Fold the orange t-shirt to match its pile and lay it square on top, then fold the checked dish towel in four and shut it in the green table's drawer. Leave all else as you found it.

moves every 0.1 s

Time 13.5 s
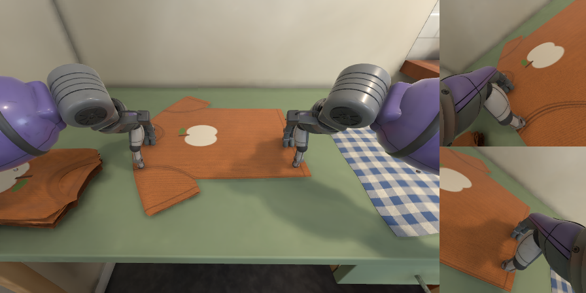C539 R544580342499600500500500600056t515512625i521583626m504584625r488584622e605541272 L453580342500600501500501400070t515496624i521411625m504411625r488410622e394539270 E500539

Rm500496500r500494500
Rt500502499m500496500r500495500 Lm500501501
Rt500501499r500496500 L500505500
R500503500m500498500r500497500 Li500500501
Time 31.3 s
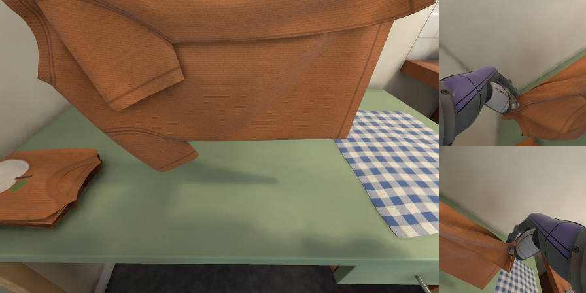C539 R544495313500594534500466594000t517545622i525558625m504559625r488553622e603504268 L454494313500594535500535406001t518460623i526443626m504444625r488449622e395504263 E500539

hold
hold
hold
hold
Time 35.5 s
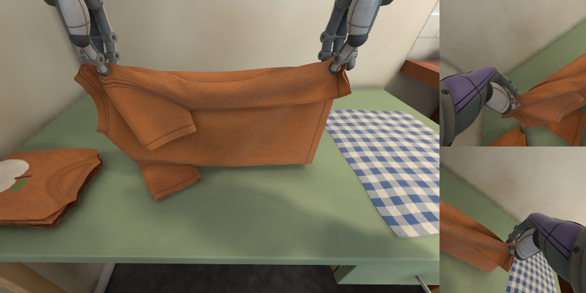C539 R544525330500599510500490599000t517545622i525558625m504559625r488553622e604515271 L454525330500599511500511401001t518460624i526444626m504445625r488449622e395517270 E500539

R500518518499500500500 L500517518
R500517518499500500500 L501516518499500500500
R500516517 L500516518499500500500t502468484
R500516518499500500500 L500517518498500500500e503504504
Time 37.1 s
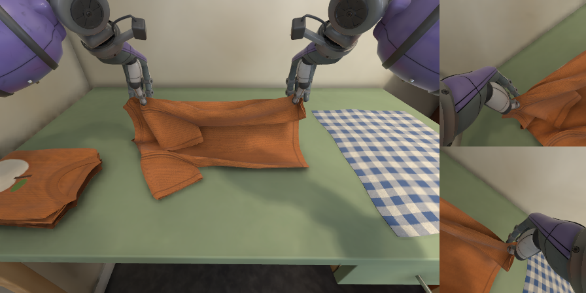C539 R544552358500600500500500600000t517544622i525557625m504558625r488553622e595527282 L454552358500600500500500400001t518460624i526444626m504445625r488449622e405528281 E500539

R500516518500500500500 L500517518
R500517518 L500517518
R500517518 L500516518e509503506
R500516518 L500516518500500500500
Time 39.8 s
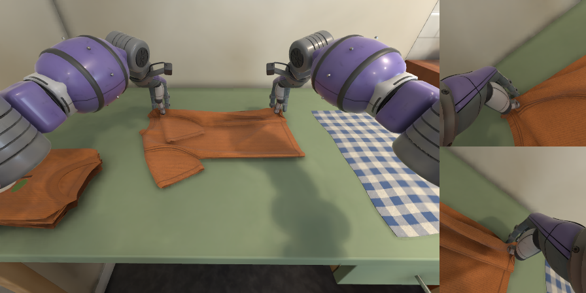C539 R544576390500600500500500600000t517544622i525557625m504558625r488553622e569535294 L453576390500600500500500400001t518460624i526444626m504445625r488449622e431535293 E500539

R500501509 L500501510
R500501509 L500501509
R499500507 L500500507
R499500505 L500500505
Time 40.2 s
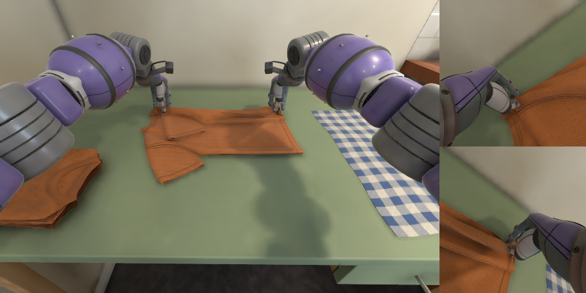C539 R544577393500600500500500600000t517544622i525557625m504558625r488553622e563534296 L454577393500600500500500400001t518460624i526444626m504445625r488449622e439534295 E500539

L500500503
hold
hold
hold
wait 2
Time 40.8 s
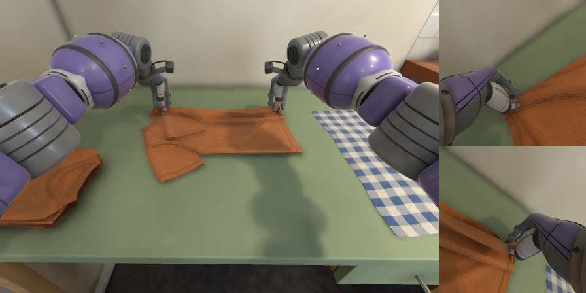C539 R544577393500600500500500600000t517544622i525557625m504558625r488553622e562534296 L454577394500600500500500400001t518460624i526444626m504445625r488449622e441533296 E500539

R500500501
Rt502523488i495484493 Lt501471486i494518492m501509496r500501500
Rt500511495i496490496m500494498r500502500 Lt500483493i494511495m501505498r500497500
R501500500t499495501i497499500m499500500r500506500 Lt498500499i495501499m500498500r500492500
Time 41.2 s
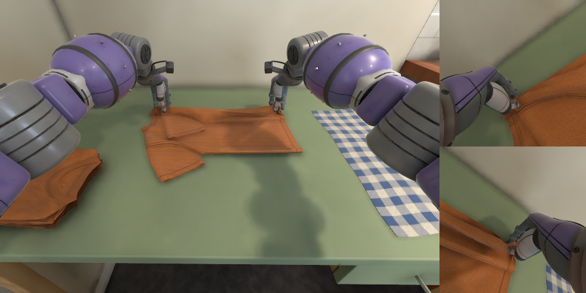C539 R544577394500600500500500600000t515544622i522558625m504558625r488554622e561534296 L454577394500600500500500400002t517460624i523443626m504444625r487447622e441533296 E500539

Rt500489502i499502500m500502500r500507500 Lt498506500i497497499m500496500
Rt500486502i499505500m500505500r500507500 Lt499507501i498496500m500495500r500493500
Ri499505500 Lt499508501i498494500m500494500r500494500
R500500500499501500500t500496501i500502501m500502501 Lt499504500i499496500m500497500r500496500
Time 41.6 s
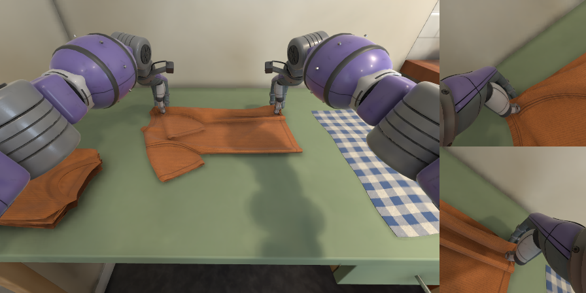C539 R544577393500600500500500600017t515530624i521563625m504563625r488562622e561534296 L454577394500600500500500400016t515468625i520438625m504438625r487438622e441533296 E500539

Li500499500
R499500500500500500500t500499500i500502500m500502500r500503500 L500500500499501500500t500502500i501498500m500498500r500497500
R500500500
L501499500500500500500
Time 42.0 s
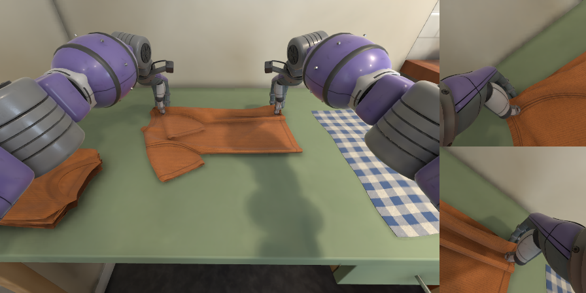C539 R544577393500600500500500600020t515529624i521564625m504564625r488565622e560533296 L454577393500600500499500400020t515471624i521436625m504436625r487435622e442533296 E500539

hold
Rt500497500i500503500m500503500r500503500 Lt500503500i500497500m500497500r500497500
hold
Lr500498500
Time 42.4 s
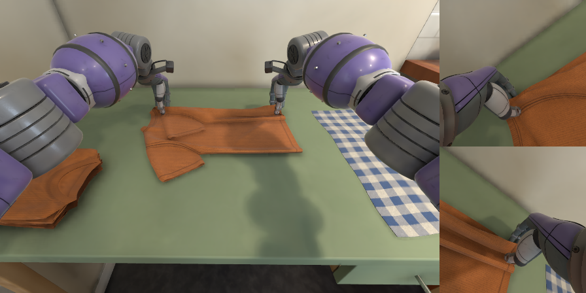C539 R544577394500600500500500600026t515526624i521567625m504567625r488568622e560533296 L454577393500600500500500400026t515473625i521433625m504433625r487432622e442533296 E500539

hold
Rt500497500i500502500m500502500r500503500 Lt500503500i500497500m500497500r500498500
R500499500 L500499499
Rt500498500i500502500m500502500
hold
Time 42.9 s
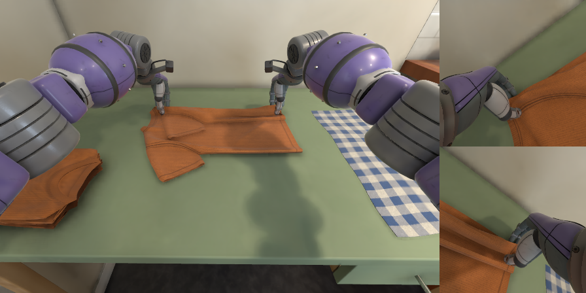C539 R544576394500600500500500600030t515524624i521569625m504570625r488571622e561533296 L454576393500600500500500400031t514476624i521430625m504430625r487430622e441533296 E500539

R500499500t500497500i500503500m500503500r500503500 Lt501503500i500497500m500497500r500497500
R500498500i500503500 L500498500
R500496500t500495500i500504500m500504500r500504500 L500496500t500505500i500496500m500496500r500495500
R500494499i500504500m500504500r500503500 L500493500t500504500i500497500m500497500
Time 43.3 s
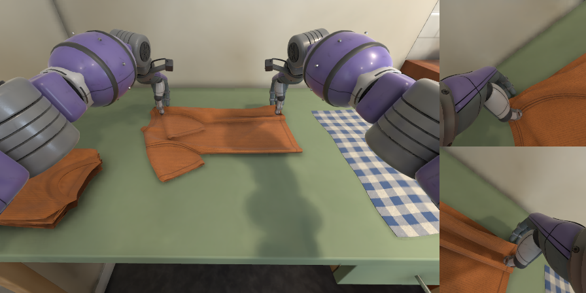C539 R544575393500600500500500600038t515520624i521574626m504573625r488574622e560533296 L454575393500600500500500400039t515480624i521426625m504426625r487426622e441533296 E500539

R500493499t500496500i500504500m500504500r500504499 L501493499t500505500i500496500m500496500r500496500
R500492499t500497500i500503500m500503500 L500492499r500497500
R500491499t500497500i500503500m500503500r500503500 L500491499t500503500i500497500m500497500r500497500
R501489498 L499489498
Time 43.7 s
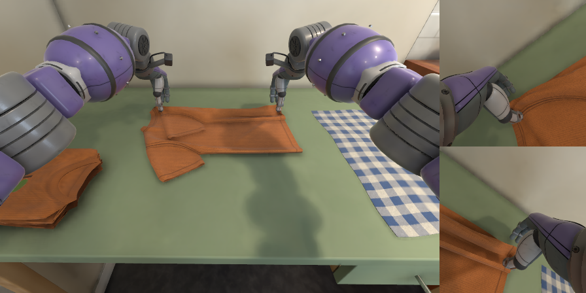C539 R544572393500600500500500600046t515516624i521578626m504578625r488578622e561531296 L454572393500600500500500400047t515484624i521422625m504422625r487422622e440531295 E500539

R501488496t500498500i500502500m500502500r500502500 L500488495t500502500i500498500m500498500r500498500
R500486493 L499486493
R499484491t500498500i500501500m500502500r500502500 L500484491t500502500i500498500m500499500r500498500
R500482489i500501500r500501500e518491495 L500482489m500499500
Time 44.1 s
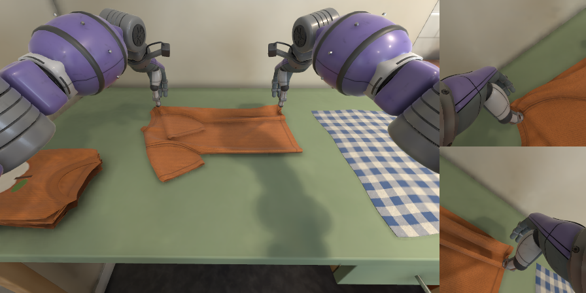C539 R544566390500600500500500600050t515514624i521579626m504580625r487580622e566530295 L454566390500600500500500400050t515486624i521420625m504421625r487420622e435530294 E500539

R500481488i500501500r500501500 L500481488e481491495
R500481487 L500481488
R500484489 L500483489
R500486491 L500487491
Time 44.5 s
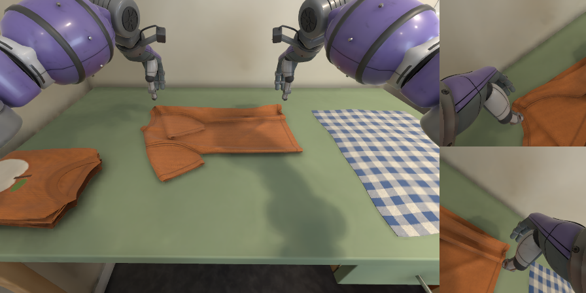C539 R544558385500600500500500600051t515514624i521580626m504580625r487581622e573526293 L454558385500600500500500400052t515486624i521420625m504420625r487419622e428526292 E500539

R500492495 L500492494
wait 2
R500500500
hold
R500500499 L500500499
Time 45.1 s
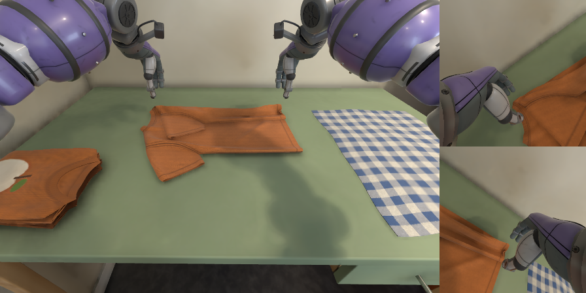C539 R544557384500600500500500600051t515514624i521580626m504580625r487581622e574526293 L454557384500600500500500400052t515486624i521420625m504420625r487419622e426526292 E500539

R500500497 L500500498 B502500500
R500500495 L499500495 B505500500
R500500493 L499500493 B508500500
R500501491 L499501491 B510500500
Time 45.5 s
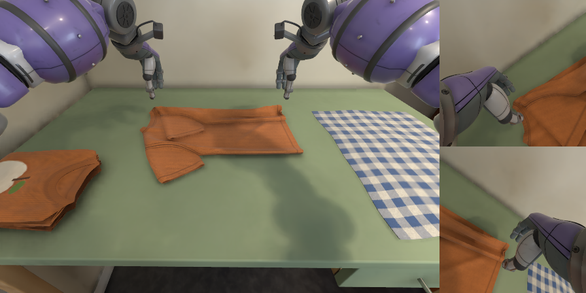C539 R544556382500600500500500600051t515514624i521580626m504580625r487581622e576526292 L454556382500600500500500400052t515486624i521420625m504420625r487419622e424526291 E500539

R500501488 L500501488 B512499500
R500501486 L500500486 B514499500
R500500485 L500500485 B515500500
R500501485 L500500485 B516500500
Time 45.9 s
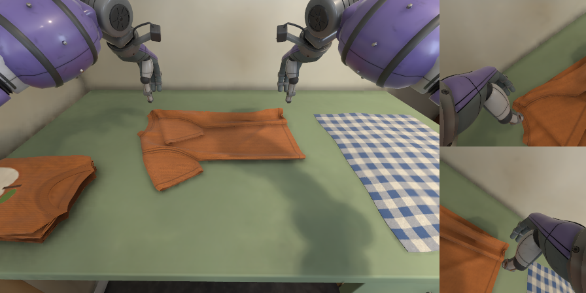C539 R544557377500600500500500600051t515514624i521580626m504580625r487581622e582527290 L454556377500600500500500400052t515486624i521420625m504420625r487419622e418527288 E500539

R499500485 L499500485 B516500500
R500500485e512498494 L500499485 B516500500
R500500485 L501500485 B515500500
R499499486 L499500486 B514500500
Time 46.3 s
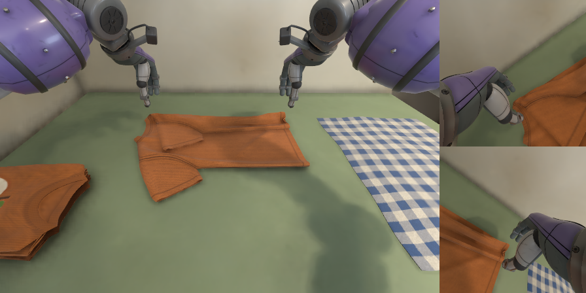C539 R544557370500600500500500600051t515514624i521580626m504580625r487581622e587527287 L454556370500600500500500400052t515486624i521420625m504420625r487419622e412528285 E500539

R500500488 L500501488 B512500500
R500500490 L500500490 B510500500
R501500492 L500500492 B508500500
R500500495 L500500495 B506500500
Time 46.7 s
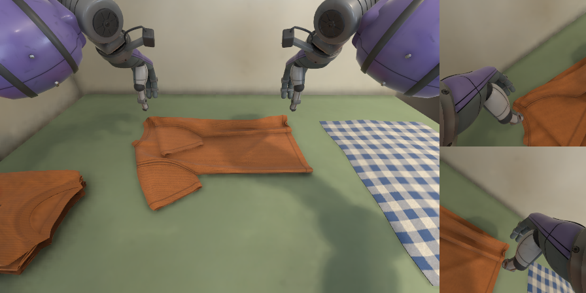C539 R544557366500600500500500600051t515514624i521580626m504580625r487581622e590528285 L454557366500600500500500400052t515486624i521420625m504420625r487419622e410529284 E500539

R500499496 L500500496
R500500499 L500500499
hold
hold
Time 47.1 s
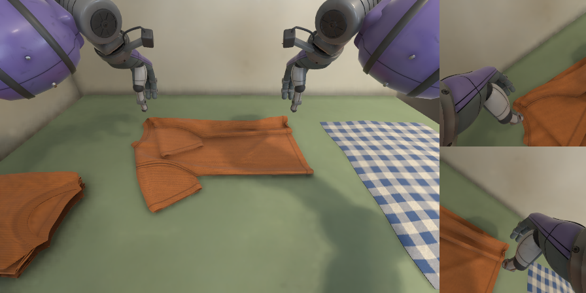C539 R544557365500600500500500600051t515514624i521580626m504580625r487581622e591528285 L454556365500600500500500400052t515486624i521420625m504420625r487419622e409529283 E500539

hold
Ri500499500m500499500r500499500 Lt500499500r500501500
R500501500 L500501500i500501500m500501500
R500502501501500500500t500503500i500497500m500497500r500497500 L501502500501500500500t500497500i500503500m500503500r500503500
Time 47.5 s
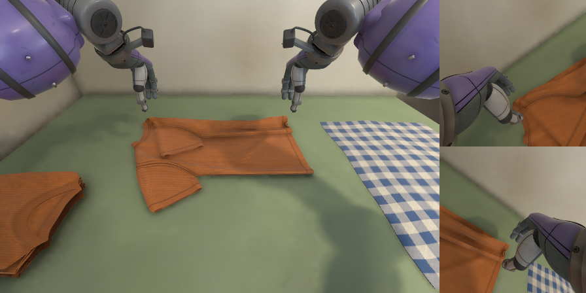C539 R544557366500600500500500600050t515514624i521579626m504580625r487580622e591528285 L454557365500600500500500400050t515486624i521420625m504421625r487420622e409529283 E500539

R500504502t501504500i500498500m500499500 L501505501t500496500i500502500m500501500
R500506503502500500500t501512498i500494499m500497499r500495500 L502506502502500500500t501488499i500506500m500503500r500504500
R499508503t500503500i500497500m500496500 L502507502t500497500i500504500m500504500
R499509503502500500500t500507499i500495499r500495500 L502509501502500500500t500492499i500505500r500505500
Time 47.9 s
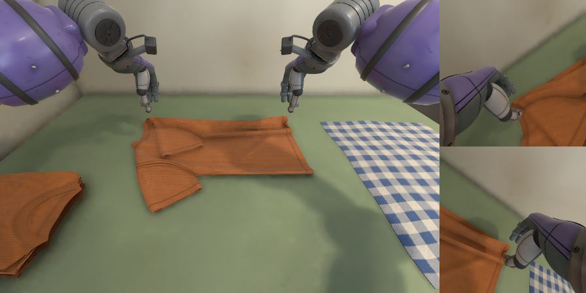C539 R544559367500600502500498600038t515521624i521574625m504575625r487575622e591529285 L454559366500600502500502400038t515478624i521426625m504425625r487424622e409531283 E500539

R499509503502500500500t500499501i500499501m500499501r500498500 L501510502502500500500t500501500i500501500r500503500
R499510503t500502500i500496500m500495500r500495500 L501510502t500498500i500504500m500505500r500505500
R499511503501500500500t500501501 L502510502501500500500i500504500
R499512503501500500500t500503500i500494500m500495500r500495500 L502512501501500500500t500498500i500502500m500501500r500505500
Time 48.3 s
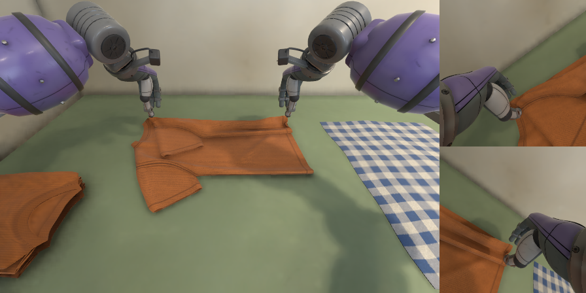C539 R544564368500600504500496600031t515524624i521570625m504571625r487570622e591532285 L455564367500600504500504400031t515476624i521430625m504430625r487430622e408533283 E500539

R499512503t500504500m500495500 L502512501t501486497i499507499m500503499
R499511503501499500500t500507498i500497499m500498499r500495500 L501512501501499500500t500497500i500504500m500505500r500505500
R499512503t501518495i500491497m501495498 L501512502t500499501i500504500
R500513502t500502500i500496500m500496500r500496500 L501513502t499501502i500503501m500504501r500505500
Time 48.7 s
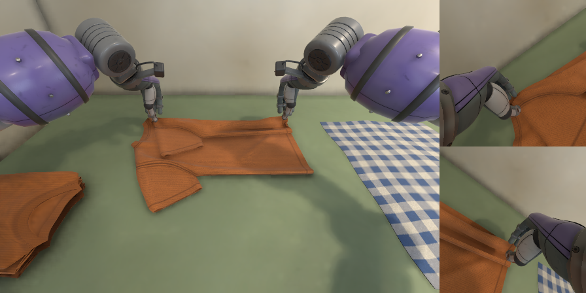C539 R543569369500600505499495600012t516536622i521562624m504565624r488564622e591534285 L456569368500600505501505400021t515471624i521435625m504434625r487435622e408536283 E500539

R499513502t499497502i500499501m500497501r500497500 L501513502i500504500m500505500
R499513502t499496503i500500502m500497501r500497500 L501513501t500494498i500503499m500502499r500503500
R499511502t500501501m500497500 L501511500t501483495i500509497m500506498
R499507502t501506498i500496499 L501507500t500498499i500501500m500501500
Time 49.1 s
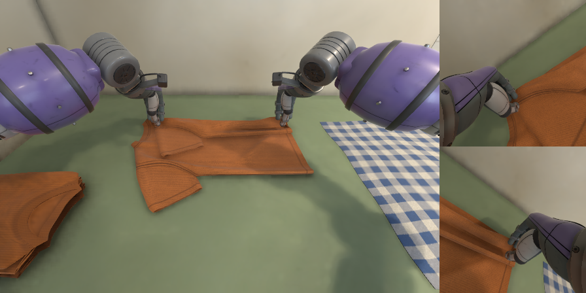C539 R543573370500600505499495600014t515533624i521561626m504561625r488561622e591537285 L456573368500600505501505400004t516460622i521443624m504440624r487439622e409538283 E500539

R500503501t500501500i500499500 Lt501493498i500504499m500502499
L500501500t501488496i500507498m500504499
Lt502485494i499509497m500505498
Lt499511503i500495502m500499501
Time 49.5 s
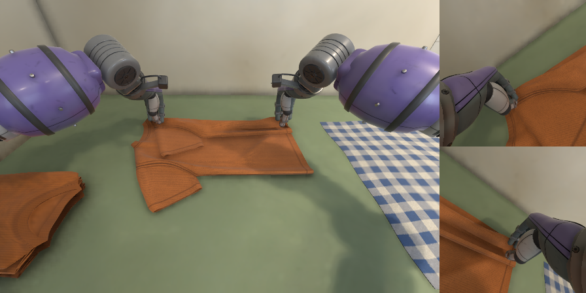C539 R543574370500600505499495600013t515533624i521561626m504561625r488561622e590537285 L456574368500600505501505400000t516454620i521445624m504443623r487439622e409539283 E500539

R500501500 L500501500t499513504m500496502
R500504500 L500504500
R500508500 L500508500
R500510500 L500510500
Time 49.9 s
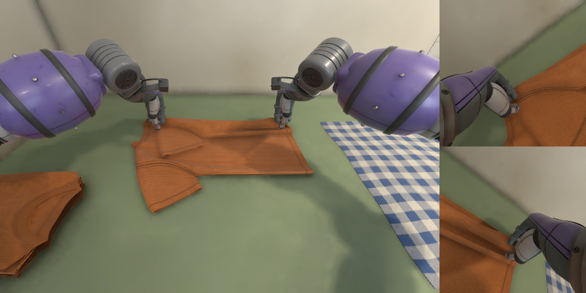C539 R543576370500600505499495600013t515533624i521561626m504561625r488561622e590538285 L456576368500600505501505400012t515467624i521440625m504439625r487439622e409539283 E500539

R500510500 L500510501
R500507500 L500507501
R500504500
R500502500 L500502500
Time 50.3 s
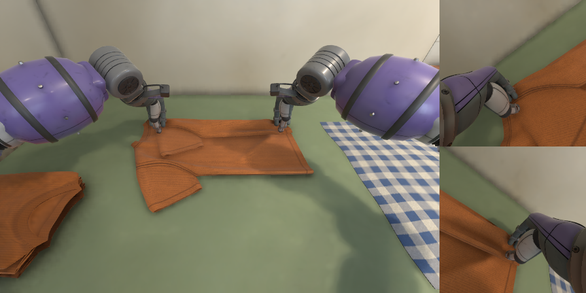C539 R543578370500600505499495600013t515533624i521561626m504561625r488561622e591539285 L456578368500600505501505400012t515467624i521440625m504439625r487439622e409541283 E500539

R500502500 L500503500
R500503500
R500503500i500499499 L500503500
R500503500
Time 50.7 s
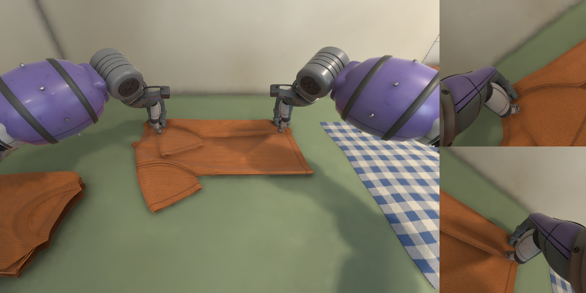C539 R543579370500600505499495600013t515533624i521560625m504561625r488561622e591540285 L456579368500600506501506400012t515467624i521440625m504439625r487439622e409541283 E500539

hold
R500503500 L500503500i500499500
Rm500499501
Lt501500501
hold
Ri500500501
Li500500501m500500501
Rt500498500i500503501m500503500r500502500 Lt501503500i500497501m500498501r500498500
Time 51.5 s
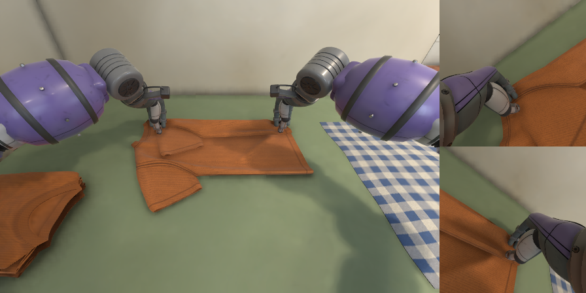C539 R543579371500600506499494600012t515533624i521560626m504560626r488561622e591540285 L456579368500600506501506400012t515466625i521439626m504439626r487439622e409541283 E500539

R500503501i500503500 L500503501t501504500
R500503502t500497500i500503500m500503500 L500503503
R500503503t500495500i500505500m500505500r500503500 L500503503t501506500i500495500m500496500r500497500
R500503504t500495500i500506500 L500503503499500500500r500498500
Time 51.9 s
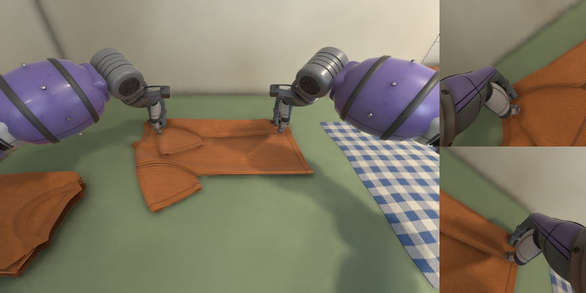C539 R543579371500600505499495600017t515530624i521563625m504563625r488564621e590540285 L456579369500600505501505400017t515470624i521438625m504437625r487436622e409541283 E500539

R500503504499500500500t500493500i500508500m500507500r500504500 L500503503t501507500i500491500m500493500r500496500
R500503503t500493500i500508500m500507500r500503500 L500502503t501507500m499494500
R500503503t500492501i500508501m500508501r500504500 L500502504t501509501i501490501m499491501r500496500
R500503503t500491501i500509501m500509501r500505500 L500503504t501509501i501491501m500491501r500496500
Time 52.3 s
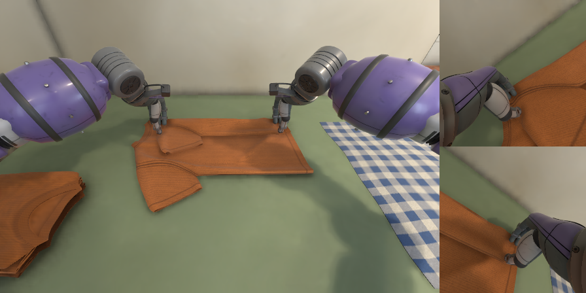C539 R543579372500600505500495600030t515525624i521570625m504570624r488568621e589540286 L456579370500600505501505400029t516475624i521431625m503430625r487431622e410541284 E500539

R500503503t501491501i500508500m500508501 L500503503499500500500t500510501i501491501m500492501r500496500
R500503503499500500500t501490501i500508500m501508501r500504500 L500503503t500510500i500491500m500493500r500496500
R500503503t501490501 L500503503t500510500i500493500m500494500
R500503503t501488500i500506500m500505500r500504500 L500503503t500511500i500492500m500493500r500496500
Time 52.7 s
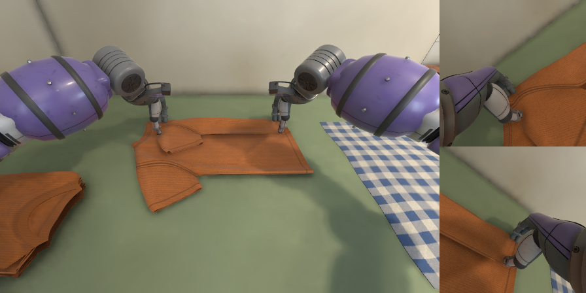C539 R543579373500600504500496600043t515520624i521579625m505578625r487573621e588540286 L456579371500600504501504400042t515481624i521424625m504424625r487427622e411541284 E500539

R500503503i500502500m500504500 L500503503i500493500
R500503503499500500500t500489500i500499500m500505500r500504500 L500503503499501500500t500510500i500493500m500493500r500496500
R500503502t500497500i500499500m500502500r500501500 L500503503m500495500
R500503502t500503500i500499500m499499500r500499500 L500502503t500504500i500496500m500496500r500500499
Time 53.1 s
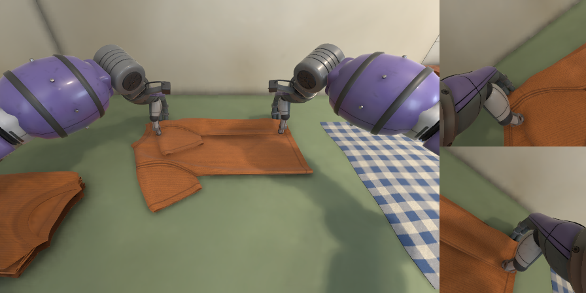C539 R543579374500600503500497600053t515512624i521579625m505582625r487577621e587539287 L456579372500600503500503400057t515489624i521416625m504417625r487423622e412541285 E500539

R500503502t500502500r500503500 L500502502t500498500i500501500m500499500r500498500
R500503503m500501500r500503500 L500502503t500490500i500506500m500502500r500499500
R500502504t500501500i500501500m500501500r500503500 L500503503t500484499i499509500m500505500
R500503504500500499500t500499500i500503500m500502500r500504500 L500503504500500500500t501484499i499508500r500501500
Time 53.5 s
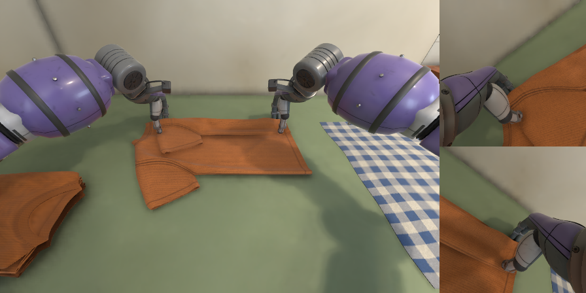C539 R543579375500600503500497600053t515512624i521579625m504582625r487579621e586539288 L456579373500600503500503400043t515479623i521423625m504420625r487422622e413541285 E500539

R500503504t500498500i500504500r500505500 L500502504t501494500i500502500m500502500r500499500
R500502503500500500500m500502500 Lt500505501i500498500r500498500
R500502503t500497500i500504500m500503500r500504500 L500502503500500500500t499516501i500490500m500494500r500492500
R500503503500500500500t500498501 L500502504t499510501i500498500m500500501r500499500
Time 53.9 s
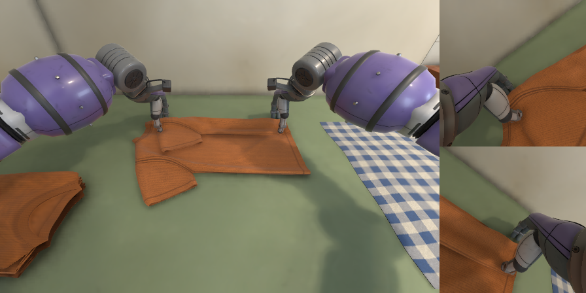C539 R543579376500600502500498600061t515508624i521584625m504585625r487585621e585539288 L456579374500600503500503400050t515483624i521418625m504418625r487417622e414541286 E500539

R500503503t500496501i500504500m500504500r500504500 L500502503499500500500t500514500i500495500m500496500r500496500
R500502503 L500502503t500515500i500494500m500495500r500495500
Rt500497500 Lt500515500
R500503501 Lt500511500
